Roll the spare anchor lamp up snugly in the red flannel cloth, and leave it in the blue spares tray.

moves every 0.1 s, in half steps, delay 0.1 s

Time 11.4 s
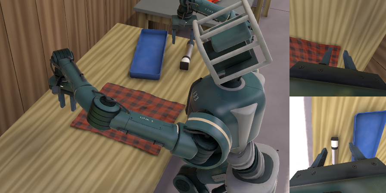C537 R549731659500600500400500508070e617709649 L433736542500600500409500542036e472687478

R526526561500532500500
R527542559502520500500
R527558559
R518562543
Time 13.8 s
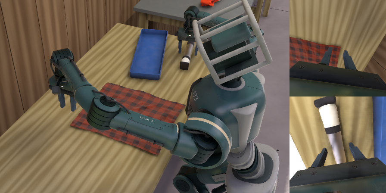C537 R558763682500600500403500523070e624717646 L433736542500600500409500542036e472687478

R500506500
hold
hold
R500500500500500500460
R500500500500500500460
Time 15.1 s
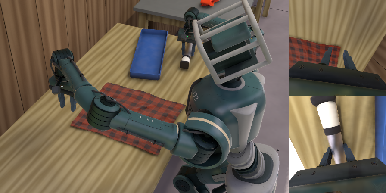C537 R558761682500600500403500523037e624717646 L433736542500600500409500542036e472687478

R475428464500502500500
R459444442500504498500
R447472423500508498500
R442492416500508500500
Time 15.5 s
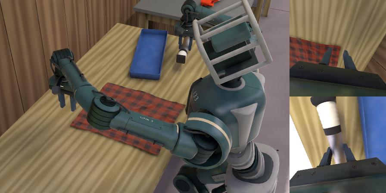C537 R550750671501600501403500526037e620712648 L433736542500600500409500542036e472687478

R440498414500508502500
R440500414498508502500
R439500412498508500500e453462511
R440500414498506500500e447456509
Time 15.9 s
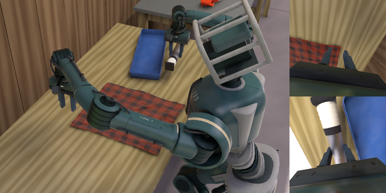C537 R537750653501600500405500531037e611706651 L433736542500600500409500542036e472687478

R440498414500506502500e441454506
R440498414500506502500
R440498414500508500500
R438500414500508500500
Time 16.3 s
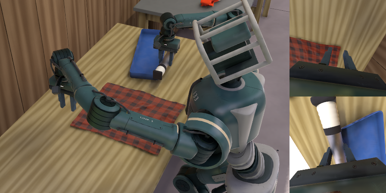C537 R524750635501600501407500536037e597697652 L433736542500600500409500542036e472687478

R440500416500506502500
R442500416498506502500e417462485
R440498414498506502500e413460478
R438498415500508500500e410462471
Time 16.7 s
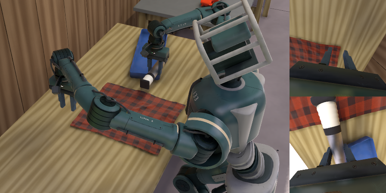C537 R511750617500600500409500541037e579688649 L433736542500600500409500542036e472687478

R440498416500508500500e409472465
R440500414500506502500e411476459
R440500414500506502500e413480455
R440498416500506502500e415484449
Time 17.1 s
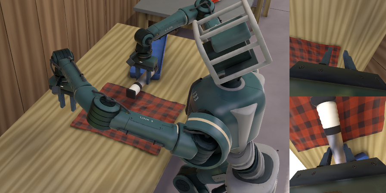C537 R497750597500600500411500546037e560683641 L433736542500600500409500542036e472687478

R438498415500508500500e418488444
R440500416500508500500e423490439
R440504414500506502500e426496435
R445518421500506502500e432506437
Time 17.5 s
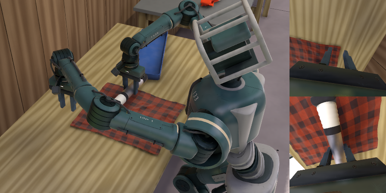C537 R486750581500600501413500550037e543681628 L433736542500600500409500542036e472687478

R451538431500506500500e439518442
R467552454e455526460
R482558478e473528482
R495550493e487522495
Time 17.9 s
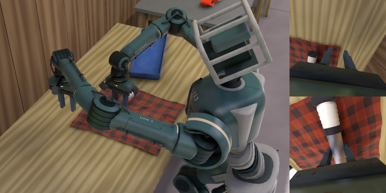C537 R478760571501600501415500552037e532686619 L432736542500600500409500541036e472687478

R500536498
R500518500
hold
R502500502500500500500
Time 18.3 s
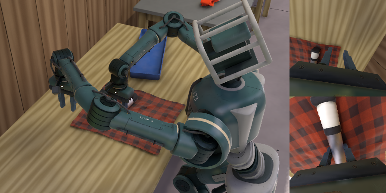C537 R478765570500600500415500552037e531688619 L433736542500600500409500542036e472687478

hold
R500500500500500500512
R500500500
hold
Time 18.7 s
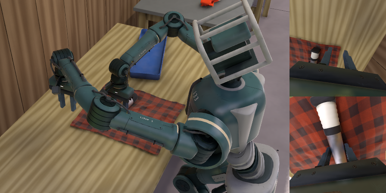C537 R478765570500600500415500552049e531688619 L433736542500600500409500542036e472687478

hold
R500496500
R500482500 L501506504
R500462502 L502512511
R496438511 L502522519
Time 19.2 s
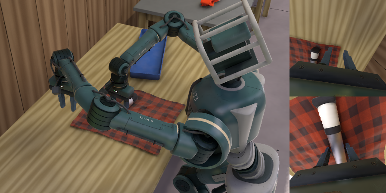C537 R478761570500600500415500552049e532686620 L433737543500600500409500542036e472687479

R488428526 L503528525
R479450553500498500500 L504536529
R469480577500494500500 L503540533500502502500
R464500593500492500500 L502544537
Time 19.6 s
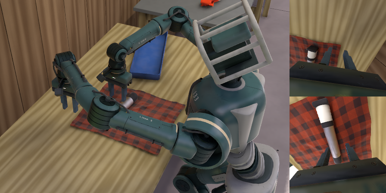C537 R473751583500600500413500550049e536684623 L434745550500600500409500542036e471691484

R464506595500492500500 L503544535
R464506595500494500500 L502550529e501520527
R464506593500494500500 L502552521
R462506592502492500500 L501554513
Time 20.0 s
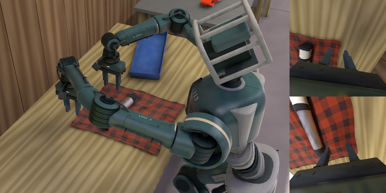C537 R467751601500600499411500546049e537689627 L434755555500600500409500542036e471696490

R463512590502492500500 L501550506
R467532579 L500544502
R477554561500496500500 L500534502
R487562534 L500524500
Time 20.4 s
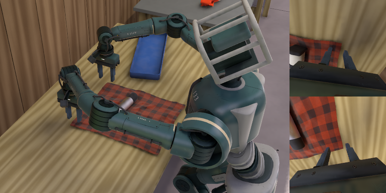C537 R460758617500600500409500542049e535696627 L434764556500600500409500542036e470701491

R496556511 L500518500
R500542500e494514499 L500514500
R500528500e495504497 L500512500
R498514500e498502498
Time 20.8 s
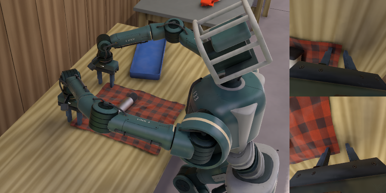C537 R460767619500600500409500542049e534699627 L434767556500600500409500542036e470703491

L500502500
hold
hold
L500506500
L500508500
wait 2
R500508500500500500460 L500508500500500500464
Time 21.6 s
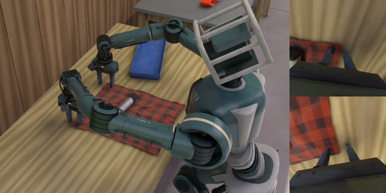C537 R460767619500600500409500541049e533700627 L434767556500600500409500542036e470703491

R500508500500500500460
R500508500500500500460
R498508500500500500464
hold
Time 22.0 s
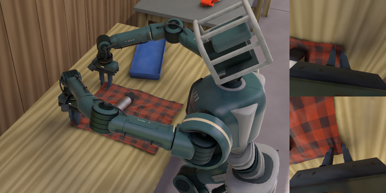C537 R460767619501600500409501541013e533700627 L435767556500600500409500542005e470703491

hold
hold
R500508502
hold
hold
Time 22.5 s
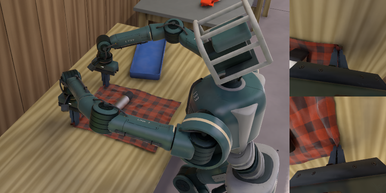C537 R460767619500600500409500541002e533700627 L435767556500600500409500542005e470703491

R507490497500504500500 L500500498500502500500
R516470491500506500500 L505492495e500484492
R525442487500508500500 L510476492498506500500
R533426480500508500500 L515462489500508500500
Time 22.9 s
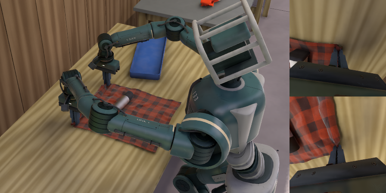C537 R463761617500600500410500544002e536695629 L436765556500600500410500544002e470700489

R535420479500510500500 L519456488500508500500
R537422477500510500500 L521454486500508500500
R544426475500510500500 L526456485500510500500
R553438470500508500500 L530458482498510500500
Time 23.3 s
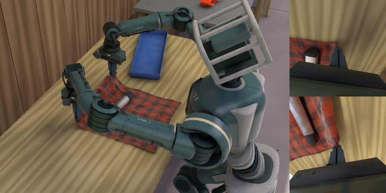C537 R471745612499600500414499551002e544686632 L440756553500600501413499550002e470695483

R563458464 L533466478498506500500
R572476458500502498500 L537472477
R577486455e545476520 L542482474e504478462
R577494453e543478517 L545488473e504478460
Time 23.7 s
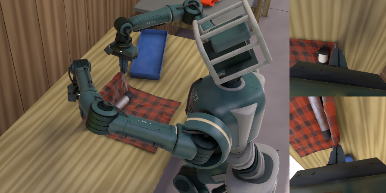C537 R485738603499600501415499552002e553680636 L448749548499600500415499552002e470690476

R577510455e538488516 L547496471e504486460
R572526458e531498517 L547502473e503494464
R565546461e521508515 L544514475e501498465
R556560465e512514513 L540522476500502498500e500502471
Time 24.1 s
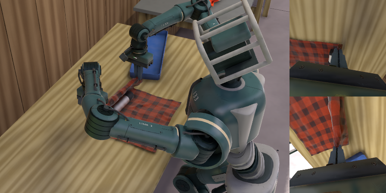C537 R500743594500600501415499552002e560679639 L458749542499600500415499552002e471688468

R547572473e503520513 L533532480
R535574481498500500500e496522509 L526532485
R523566486 L519528490
R512552492 L512522492
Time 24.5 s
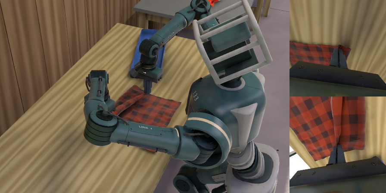C537 R507757590500600500415500552002e559683641 L463756539500600500415500553002e471690464

R505530497 L505512495
hold
hold
L500502500
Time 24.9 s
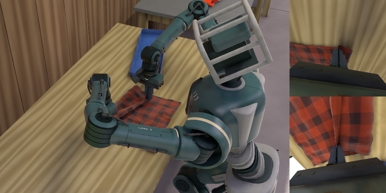C537 R508761589500600500415500552002e558685641 L464757538500600500415500553002e471690464

hold
hold
R502496500500500500540 L500498498500500500528
R509484496500500500540 L507488495
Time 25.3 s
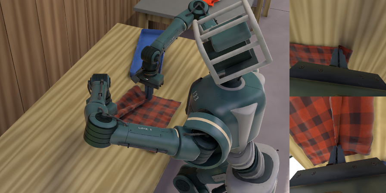C537 R508761589500600500415500552005e559685641 L464757538500600500415500553002e471690464

R516466491500500500540 L514474493
R510438492500500500540 L515452495
R496422491500500498540 L511436494
R461444482497500493537 L502430480
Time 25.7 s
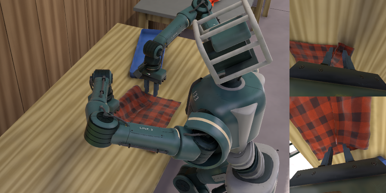C537 R510750587500600500415500552040e561681641 L467748537500600500415500553030e472687461

R429478469493498486500e433490457 L494436460
R412504463491498484500 L488454440
R408510462491498486500 L487468428e522494435
R408514462491500486500 L486474421e525498430
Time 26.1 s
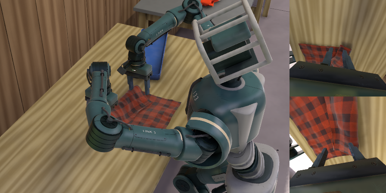C537 R491748580512599493415514551068e545681631 L464737523500600500415499553030e476684450

R410516463491500486500 L484476421
R416526464490498481500 L484476419
R433536470488498477500 L484476421
R466546478485500474500 L486478430
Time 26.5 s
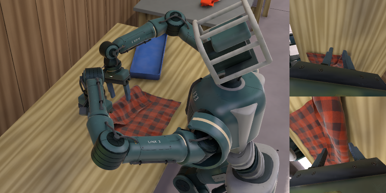C537 R476752573525596486417528549068e528690617 L461732508499600500415499553030e481686436

R496548489485500476500 L488482440
R509542494488500481500 L491486455
R509530494493500486500 L494490468
R507516497497500493500 L497496483
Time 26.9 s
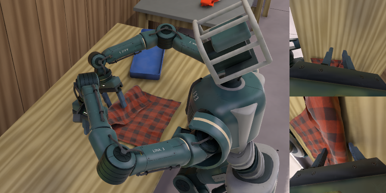C537 R476761571538590478423544545068e524700613 L458729498499600500415499553030e484689429

L499498494
hold
hold
R505502497493500486460
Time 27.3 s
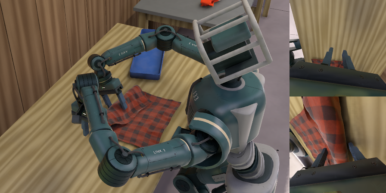C537 R477761571539589477423546545068e524700613 L458729497499600500415499553030e485689428

R507506495485500474460
R505506495488500479460
R505502497496500491460
R502500498503500505460
